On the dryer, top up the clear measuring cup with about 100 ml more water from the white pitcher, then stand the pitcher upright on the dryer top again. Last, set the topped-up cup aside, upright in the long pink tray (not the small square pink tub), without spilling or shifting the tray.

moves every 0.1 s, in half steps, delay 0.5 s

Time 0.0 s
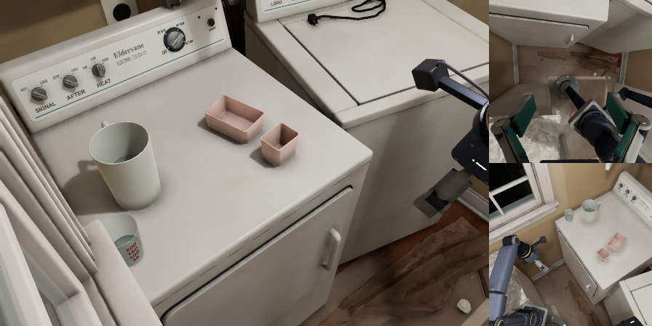C549 R561596323501594534574476563096e635543304

hold
R489506502501500503500
R470514507506500508500
R447524512510500514500
R425534517513500519500
R411540520516498522500
R406542521518496523500
R407542519517490525500
R409542520517482525500
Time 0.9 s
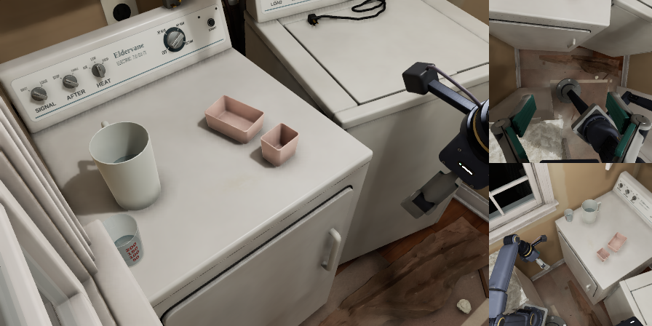C549 R556598324497593537575477562096e633543304

R413540519515474524500
R416536516513470523500
R419534515511468523500
R419534515511468523500
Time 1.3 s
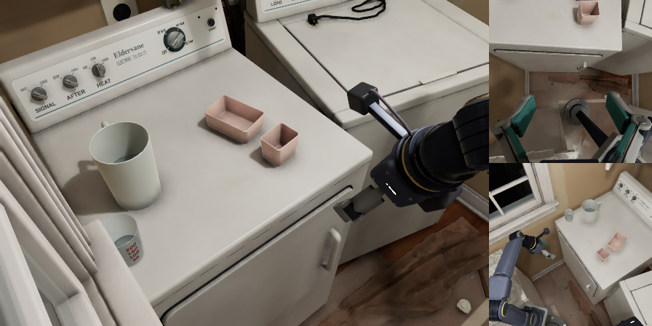C549 R537607329483586547577482561096e621543305

R421534515509468524500
R419534515507468523500
R417536514504466520500
R415538513501464515500
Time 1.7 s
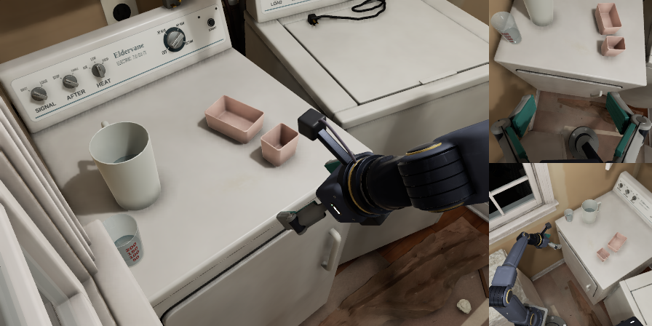C549 R518616333460576551567487573096e611544305

R413538515499464508500
R411542514497464503500
R408544515496462501500
R407540519495462502500
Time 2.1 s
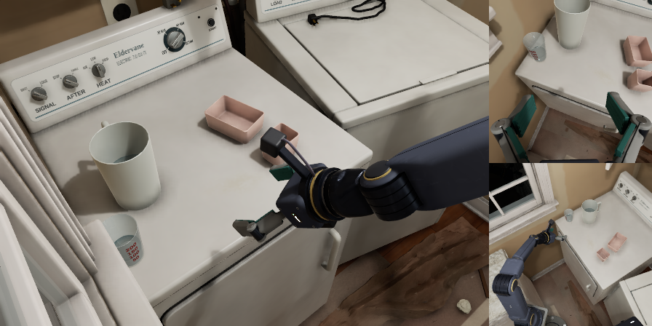C549 R500624336437565543550491586096e600547307

R405538518495464502500
R406536521495466502500
R416536516495470502500
R432532513497480503500
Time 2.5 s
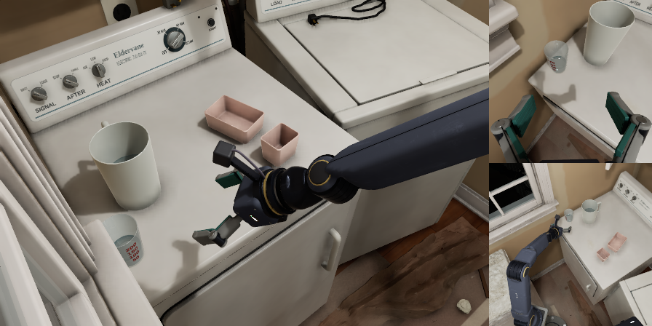C549 R481634340425562523525494597096e585554312

R453522507497490503500
R478508503
R493500502
hold
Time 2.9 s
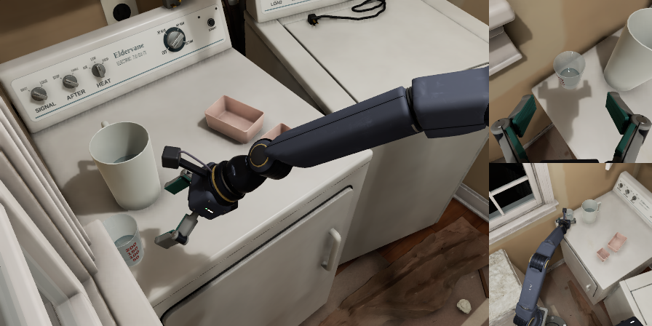C549 R461643343422563500499498600096e570569328

hold
hold
R486510497
R472524495
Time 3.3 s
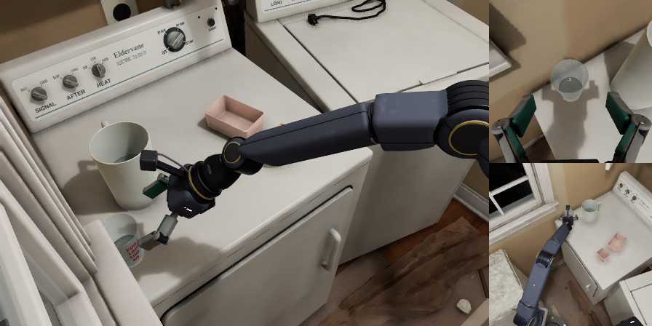C549 R453647345422562494492500600096e562580331

R464534494
R461534497
R463532496
R468526495
R473520499
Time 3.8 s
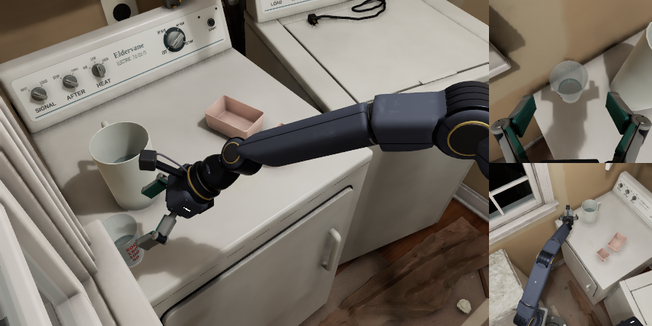C549 R451648345421561494492500600096e561581331

R482514498
R490508499
R496502499
hold
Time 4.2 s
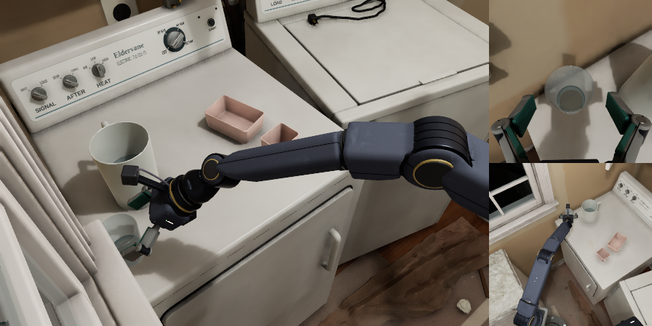C549 R443655343422562494492500600096e554592328

R500500500500500500471
hold
hold
hold
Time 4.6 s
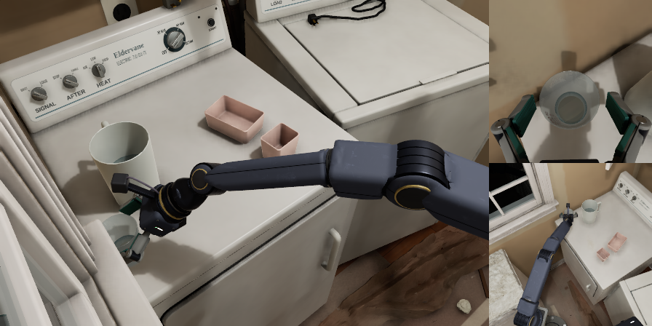C549 R439658343421562494492500600096e551599326

hold
hold
hold
hold
hold
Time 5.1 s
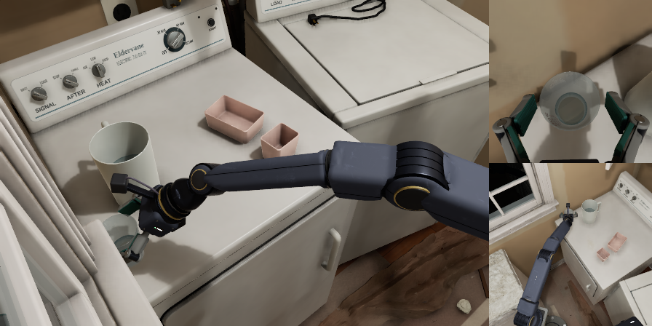C549 R439658343421562494492500600091e551599326

R500500500500500500496
hold
hold
hold
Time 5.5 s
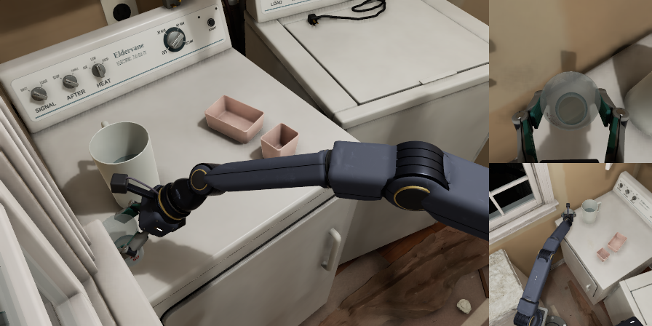C549 R439658343421562494492500600070e551599326

hold
hold
hold
hold
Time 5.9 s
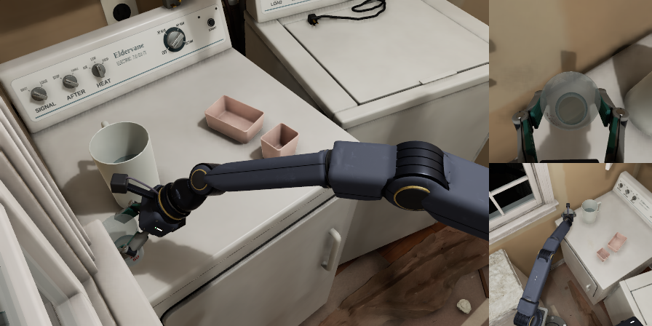C549 R439658343421562494492500600070e551599326

Re495502484
Re492502474
Re492504474
R504496501e495498477
R512482502500502500500
R525466508500504500500
R549462523500508500500
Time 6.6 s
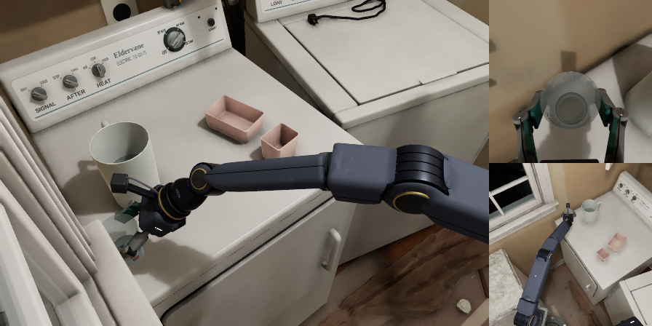C549 R439658343421562494492500600070e551599325

R572466535500512500500
R586478544500516500500
R591488548501516498500
R596496547501516498500
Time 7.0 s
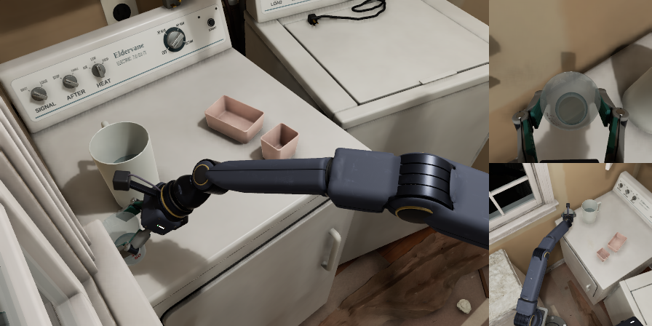C549 R441656343421561494493500600070e550597320

R598500548499518497500e551446513
R598502548499518497500e539454490
R596502546500518500500
R597502544500518500500
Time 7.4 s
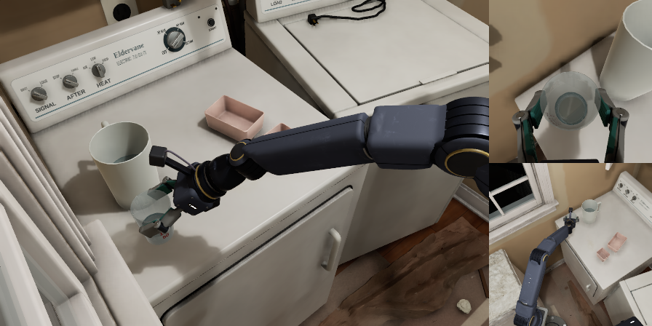C549 R457650352421561503503500600070e560580323

R597500544501516498500
R597500544501516498500
R599498544500518500500
R599496544500518500500
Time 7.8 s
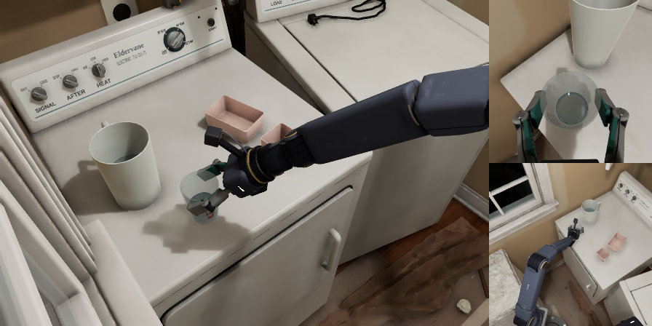C549 R478649362422562513517500599070e571567326

R596494546500518500500
R595494551500518500500
R591492554501518498500
R587488559501518498500
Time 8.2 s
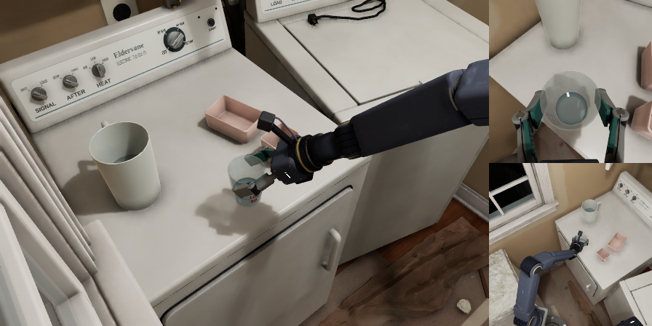C549 R500649371425562523529500596070e578560323

R583484566500520500500
R575484576500520500500
R565484583500520500500
R550488589500520500500
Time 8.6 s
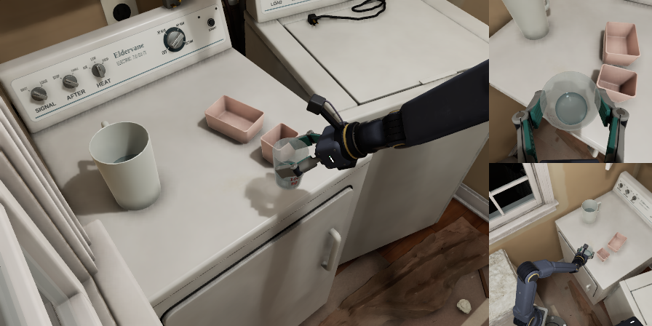C549 R521648382428561533542500591070e586555323

R539500589500520500500
R524522572500516500500
R512540551502510501500
R505542527503506499500
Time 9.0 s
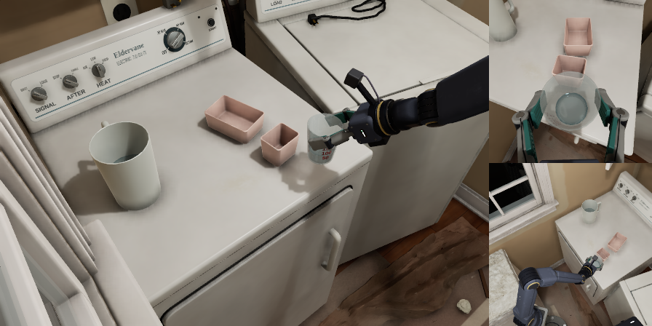C549 R539644397434562543555500584070e593553326

R501536511
R499520502
R500506500
hold
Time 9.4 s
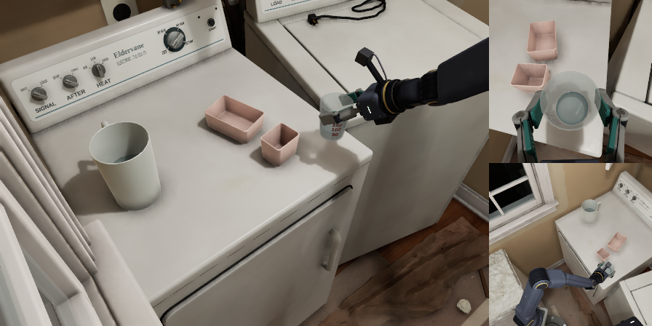C549 R546647414440562551565501576070e591556334

hold
R498508499
R498518499
R500518500
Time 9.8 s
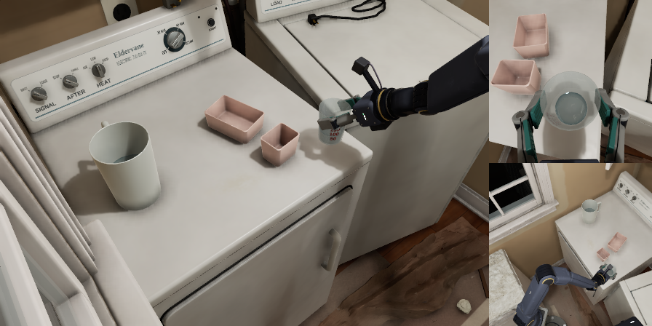C549 R547653417441562552566500575070e586561338

R500514500
R500512500
R500510500
hold
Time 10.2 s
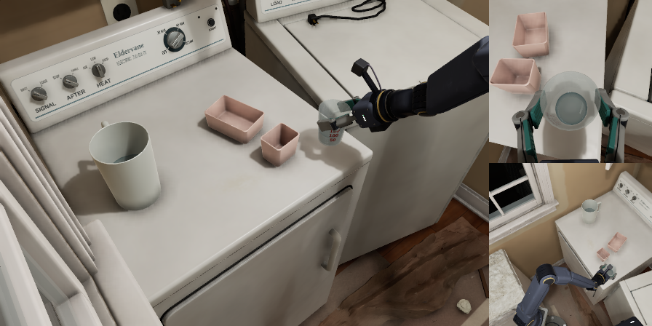C549 R547655417441562552566500575070e585562339

hold
hold
R500500500500500500520
hold
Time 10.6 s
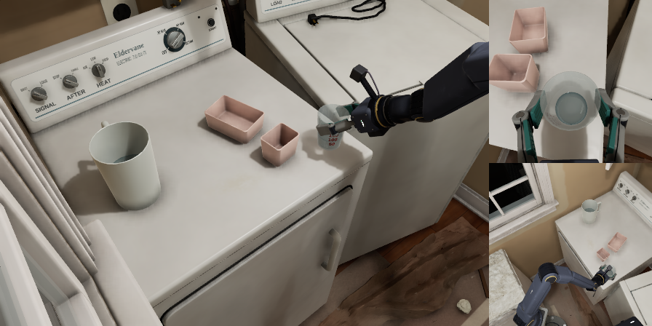C549 R547658417441562552566500575070e583564340

hold
hold
hold
hold
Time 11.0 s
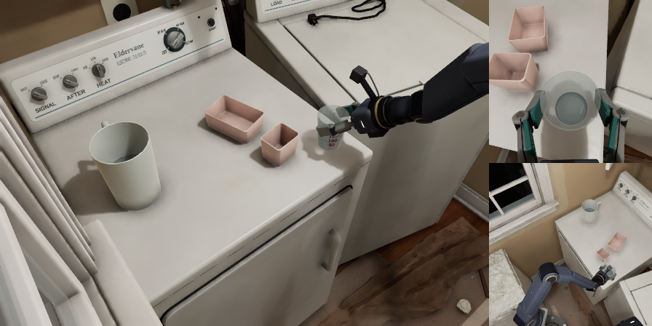C549 R547658417441562552566500575070e583565340

hold
hold
R504490495
R513470486
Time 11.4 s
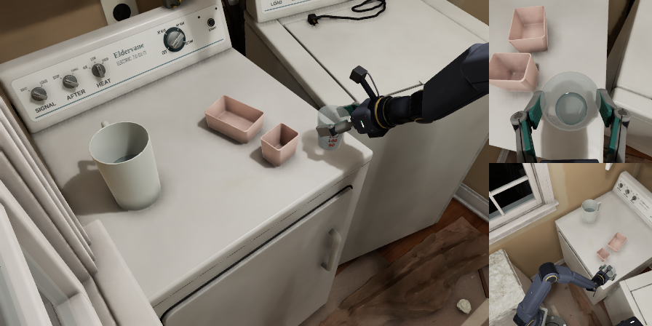C549 R547658417441562552566500575075e583565340

R513454479
R503448473499496502500
R477452469501492503500
R442462465503488503500
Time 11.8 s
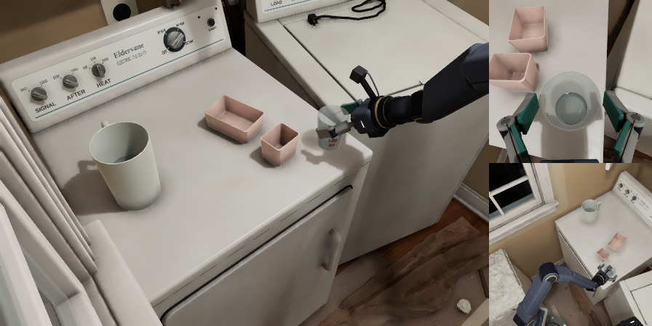C549 R547658416441562552566500575090e583565340

R416472463504484506500
R407480464504484506500e487502487
R402484465502484505500
R402484466502484505500
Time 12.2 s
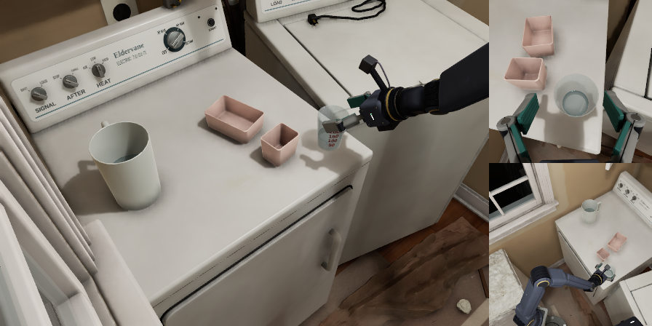C549 R548648411440561551565500576090e589558335

R402484465504482508500
R403484463504482508500
R403482463502484507500
R405482463502484505500
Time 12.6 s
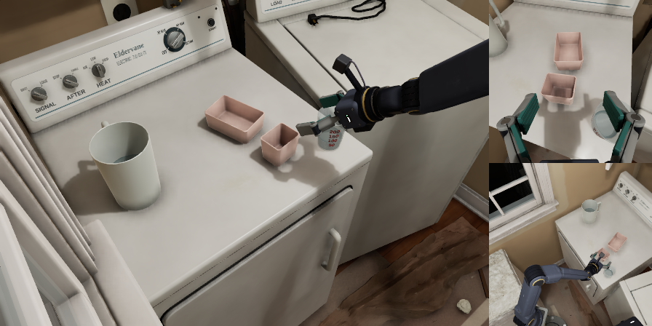C549 R529642403432558546556500583090e589556330

R404480461504482506460
R405478461502482507460
R407476462502484507460
R407476462502484507500
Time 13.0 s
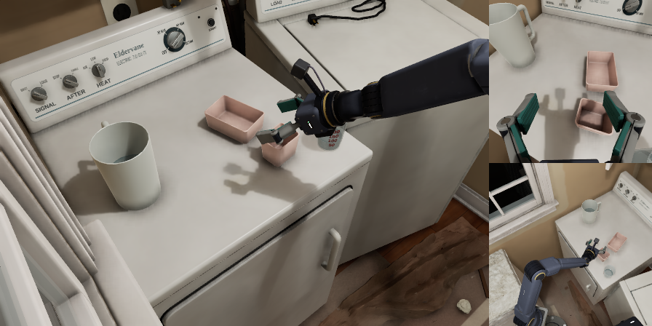C549 R508639396424553538545500590090e583558328

R405476461502482507460
R407474462502482507464
R407474462502482507500
R407474462501482509500
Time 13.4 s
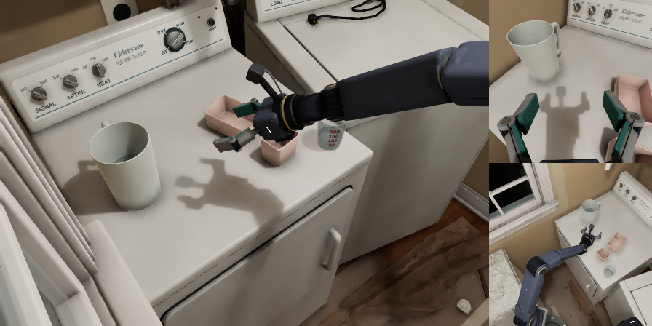C549 R486634387418550528533500595087e577562328

R405478463501484509500
R404482465500484506500
R414494473500486506500
R432508483501492504500
